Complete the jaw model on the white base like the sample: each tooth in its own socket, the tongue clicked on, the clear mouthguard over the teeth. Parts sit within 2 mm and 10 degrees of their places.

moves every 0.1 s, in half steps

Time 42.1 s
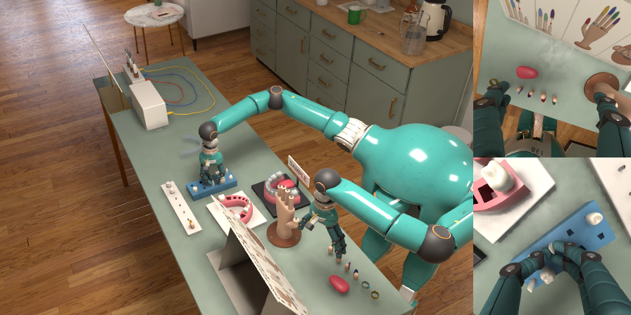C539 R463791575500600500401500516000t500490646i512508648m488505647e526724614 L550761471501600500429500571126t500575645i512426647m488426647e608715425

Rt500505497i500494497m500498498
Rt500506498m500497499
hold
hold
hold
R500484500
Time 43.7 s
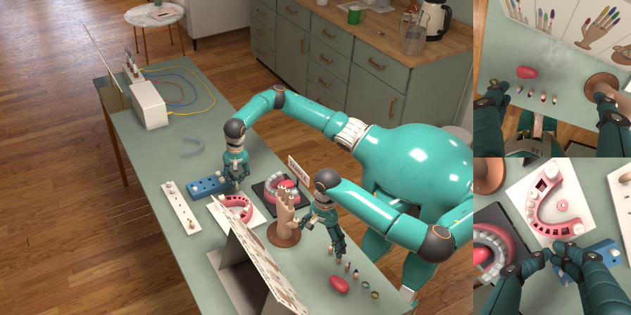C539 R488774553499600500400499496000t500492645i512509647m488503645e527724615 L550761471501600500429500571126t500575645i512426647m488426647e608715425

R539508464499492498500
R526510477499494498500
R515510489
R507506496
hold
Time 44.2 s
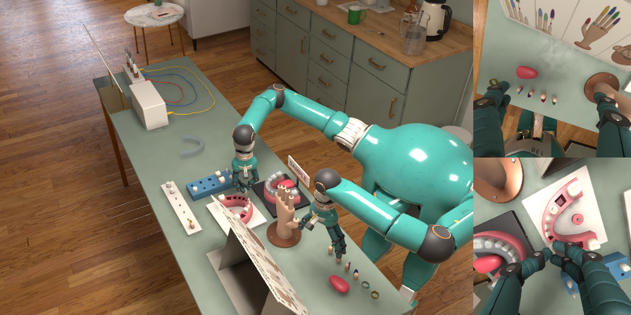C539 R494776547500600500400500491000t500492645i512509647m488503645e526722614 L550761471501600500429500571126t500575645i512426647m488426647e608715425

hold
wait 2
R499502498500502500500
R499506498500506500500
R499510498500510500500
R501512497500510500500
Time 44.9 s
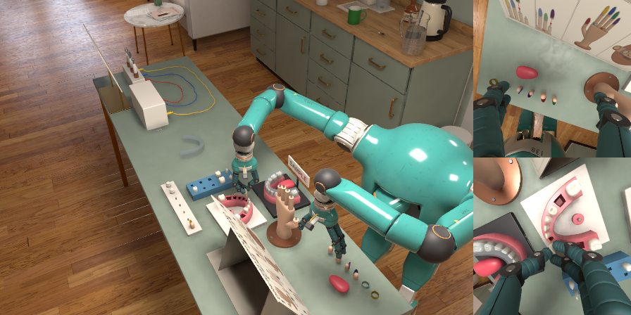C539 R494778547500600500400500495000t500492645i512509647m488503645e526722614 L550761471501600500429500571126t500575645i512426647m488426647e608715425

R502512499500506500500
R500512500500504500500
R500512500
R500510500
R500510500
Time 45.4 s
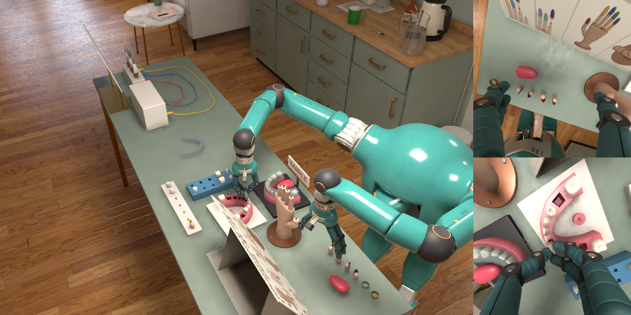C539 R494781547500600500400500498000t500492645i512509647m488503645e526722614 L550761471501600500429500571126t500575645i512426647m488426647e608715425

R500512500
R500512500
R500512500
R500512500
R500510500
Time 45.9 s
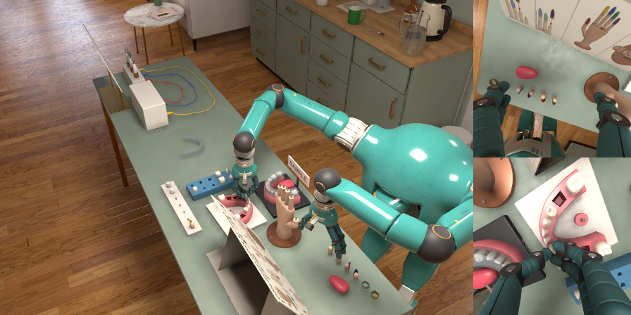C539 R494784547500600500400500498000t500492645i512509647m488503645e526722614 L550761471501600500429500571126t500575645i512426647m488426647e608715425

R500510500
R501512502
R501512502
R501510502
R500498500
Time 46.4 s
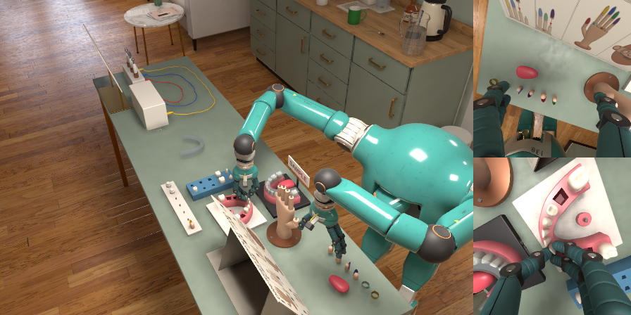C539 R495786547500600500400500498000t500492646i512508647m488503645e526722614 L551761471501600500429500571126t500575645i512426647m488426647e608715425

R497496499
hold
hold
hold
hold
R500500500501500502500t500503499i500495498
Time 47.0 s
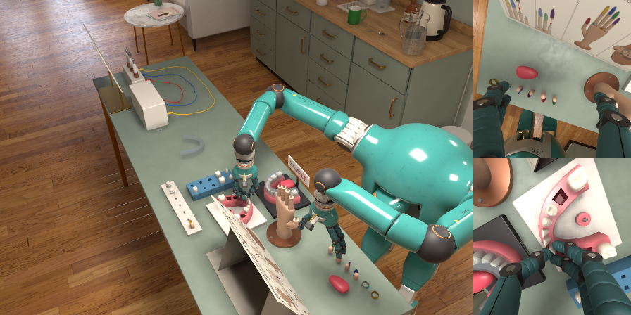C539 R494786547500600500400500498000t500492646i512508647m488503645e526722614 L550761471501600500429500571126t500575645i512426647m488426647e608715425

Rt500501500i500498500
Rt500499500i500501500m500501500
R500496500t500498500i500502500m500503500
R498482501t500497499i500504499m500504500
R494468506500498500500t500501499i500500499m500501500
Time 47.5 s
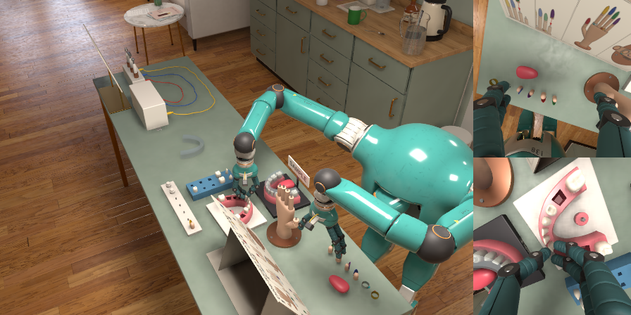C539 R494784547500600500400500498002t500489646i512510647m488505645e526723614 L550761471501600500429500571126t500575645i512426647m488426647e608715425

R477466533500490500500t500496500i500504500m500506501
R457472562500480500500t500489500i500511500m500514501
R442484581500474500500i500510500m500514501
R436494590502470499500
R435500592502470499500m500505500e514518517
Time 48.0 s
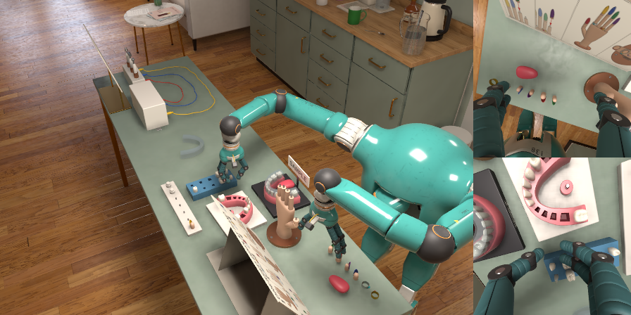C539 R481778566500600500403500477024t500479645i512520647m488519646e530732620 L550761471501600500429500571126t500575645i512426647m488426647e608715425

R434502590502472499500
R442508581502474499500
R452514568501478502500
R463524549501484502500
R475530533503488501500
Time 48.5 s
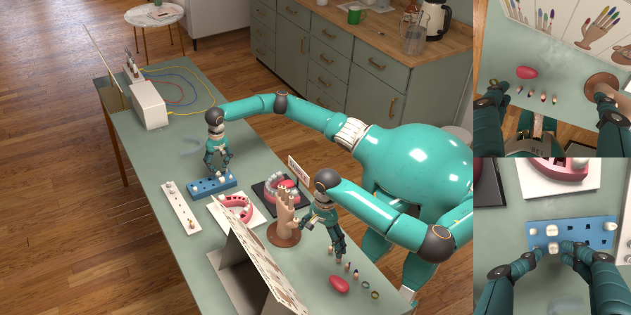C539 R468782585500600500409500459026t500478645i512521647m488521646e531734622 L550761471501600500429500571126t500575645i512426647m488426647e608715425

R486526515
R495520504
hold
hold
R500500500
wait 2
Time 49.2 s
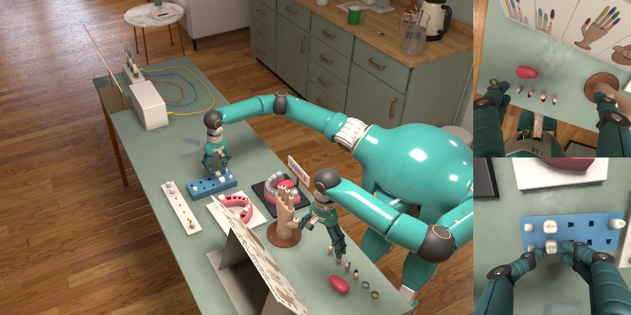C539 R467786586500600500410500457026t500478645i512521647m488521646e531735622 L550761471501600500429500571126t500575645i512426647m488426647e608715425

hold
R501514502
R503526503t500504500i500495500m500497500
R503528501t500505500m500496500
R500520500i500495500m500496500
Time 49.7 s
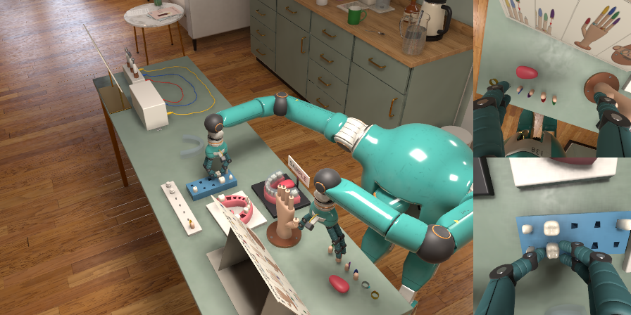C539 R467790587500600501410500457021t500481645i512518647m488519646e532737622 L550761471501600500429500571126t500575645i512426647m488426647e608715425

R500510500t500505500i500494500m500496500
Rt500505500i500495500m500496500
Rt500501500i500499500m500499500
Rt500503498i500497498m500497499
Rt500504498i500496498
Rt500506498i500495498m500496499
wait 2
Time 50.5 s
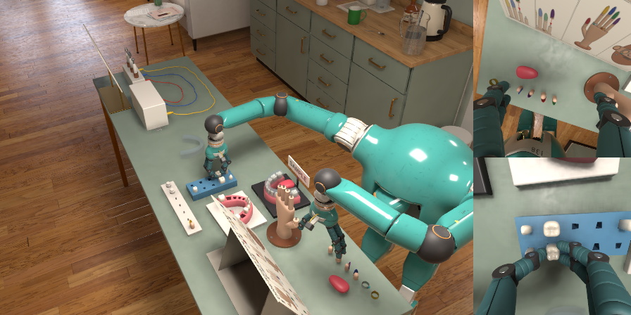C539 R467791587500600501410500457015t500484645i512515647m488516647e532737622 L550761471501600500429500571126t500575645i512426647m488426647e608715425

R500480500
R501456497498502501500
R507430481498510501500
R517420461500522500500
R529440428502542499500e486462481
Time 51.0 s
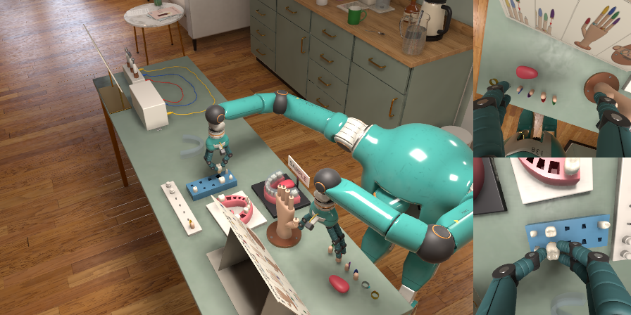C539 R470776581499600500405499469015t500484645i512515647m488516647e531734621 L550761471501600500429500571126t500575645i512426647m488426647e608715425

R541470399500558500500e481454474
R545490385500566500500e480454469
R547496384500570500500e476446459
R547500384497570499500e478432450
R546500387497568499500
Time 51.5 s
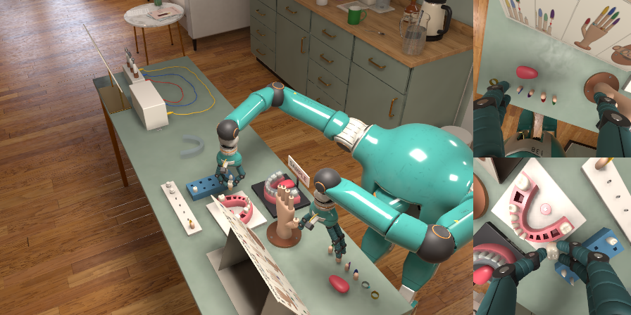C539 R482774550500600501404500529015t500484645i512515647m488516647e525719611 L550761471501600500429500571126t500575645i512426647m488426647e608715425

R542502396498562501500
R536502409498554501500
R528506424498546501500
R523508440498536501500
R515510462498524501500
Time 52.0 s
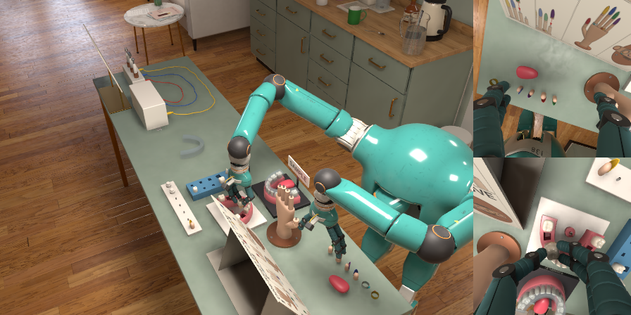C539 R490775530500600501423499564015t500484645i512515647m488516647e523700594 L550761471501600500429500571126t500575645i512426647m488426647e608715425

R508510479497512499500
R503506491497506499500
hold
hold
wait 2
R500502500
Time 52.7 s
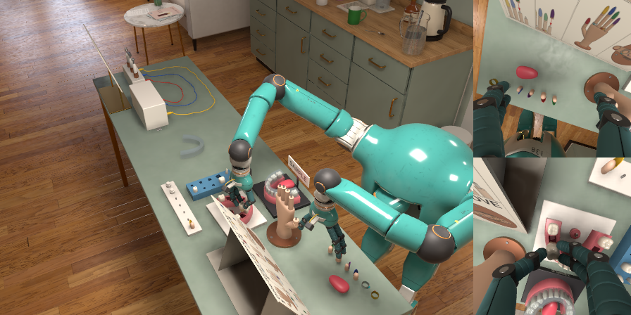C539 R491777527500600500428500569015t500484645i512515647m488516647e523699591 L550761471501600500429500571126t500575645i512426647m488426647e608715425

R499506498
R499510498
R497512499
R497512499500498500500
R499510498
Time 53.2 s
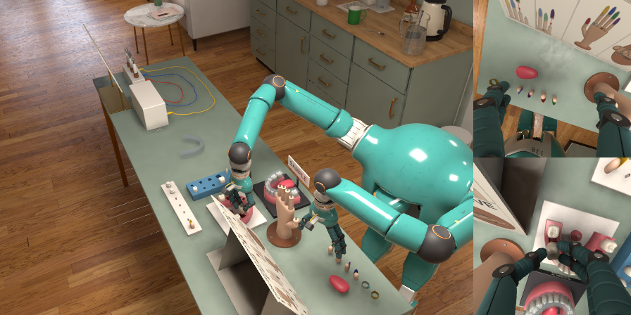C539 R490779526500600500427500568015t500484645i512515647m488516647e523699590 L550761471501600500429500571126t500575645i512426647m488426647e608715425

R500510500
R500510500
R500510500
R500510500
R500512500i500496499m500495498
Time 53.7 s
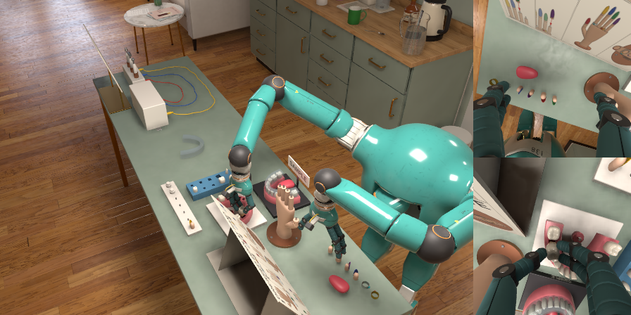C539 R490782526500600500427500568015t500484645i512515647m488516647e522699589 L550761471501600500429500571126t500575645i512426647m488426647e608715425

R500512500
R500510500
R500510500
R500512500
R500512500
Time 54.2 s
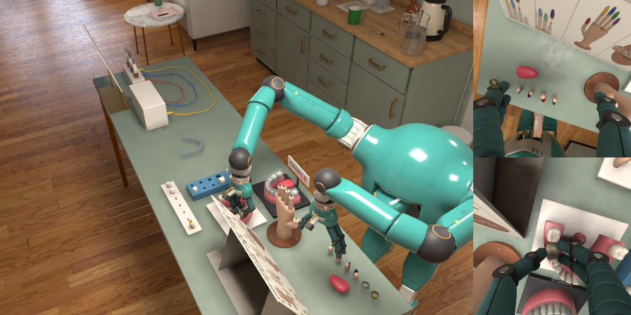C539 R490785526500600500427500568015t500484646i512515647m488516646e522699588 L550761471501600500429500571126t500575645i512426647m488426647e608715425

R500510500
R500508500
R500508500t500504499m500497499
R500500500
Rm500496499
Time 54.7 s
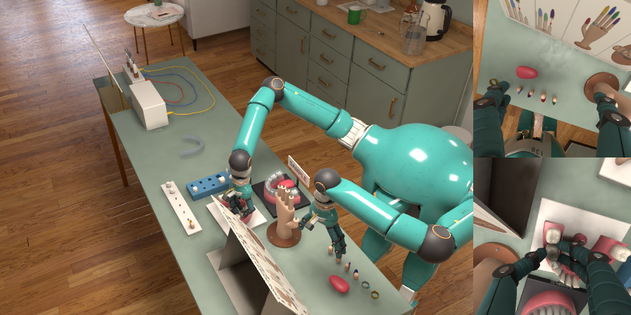C539 R490786526500600500427500568015t500484646i512515647m488516646e522699588 L550761471501600500429500571126t500575645i512426647m488426647e608715425

hold
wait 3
Ri500496499m500497499
R501500497t500502499i500498499m500498499
Rt500499500i500501500m500501500
Rt500498500i500502500m500502500
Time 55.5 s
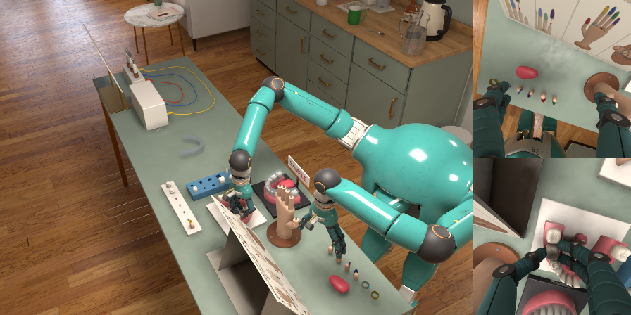C539 R490786526500600500427500568017t500483646i512516647m488517647e522699588 L550761471501600500429500571126t500575645i512426647m488426647e608715425

Rt500497500i500503500m500503500
Rt500496500i500503500m500504500
Ri500503500m500502500
hold
hold
hold
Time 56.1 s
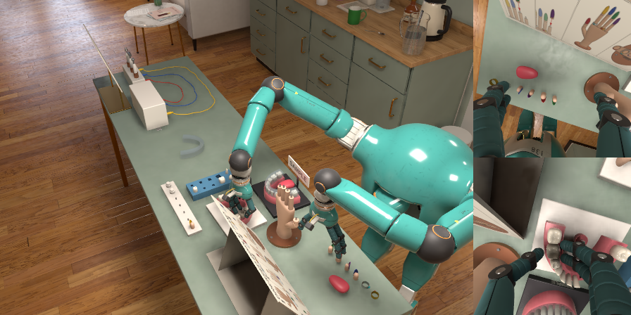C539 R490786526500600500427500568025t500479646i512521647m488520647e522699587 L550761471501600500429500571126t500575645i512426647m488426647e608715425

R498498501i500500499
R499486503
R500468506t500503500i500497500m500498500
R493462536500490500500t500506500i500495500m500495500
R484468574500480500500
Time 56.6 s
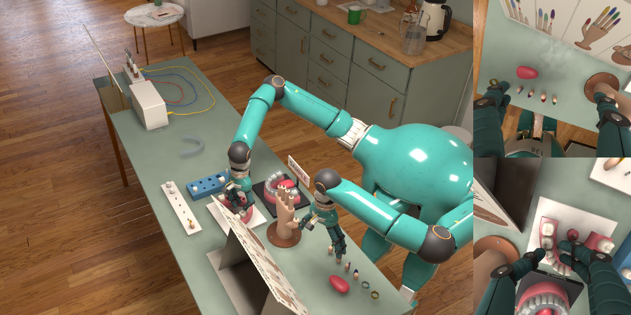C539 R489780531500600500424500565018t500482646i512517647m488518647e523700593 L551761470501600500429500571126t500575645i512426647m488426647e608715425

R478482602500474500500t500502499i500498499m500499499
R474494615502470499500t500505498i500496499m500496499e516618604
R473502620502466499500t500501500i500498500m500498500e525618586
R472502622502466499500e535598571
R472502622502468499500
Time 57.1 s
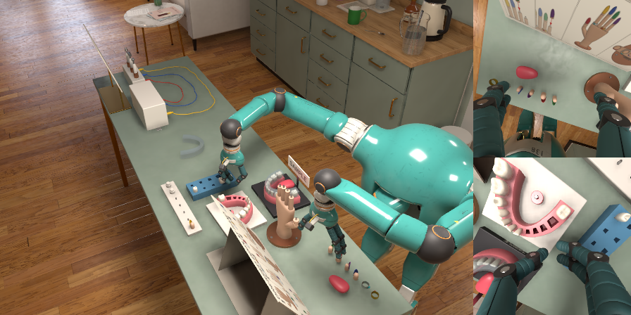C539 R482778563500600499409500540012t500485645i512514646m488514646e528729618 L550761471501600500429500571126t500575645i512426647m488426647e608715425

R472500622502468499500t500499500e540552546 Le502498499
R475506613503470501500e537520538 Le500500500
R477510600503474501500e533508530
R481518579503480501500
R487528557502484499500
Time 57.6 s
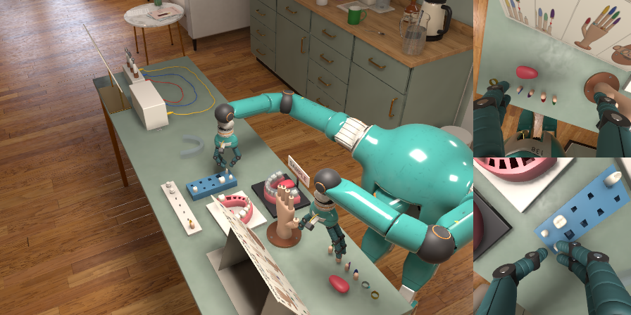C539 R477781588500600499402500520013t500484645i512514646m488514646e538738628 L551761471501600500429500571126t500575645i512426647m488426647e608715425

R491530532
R495526512
R499514503
R500506500
hold
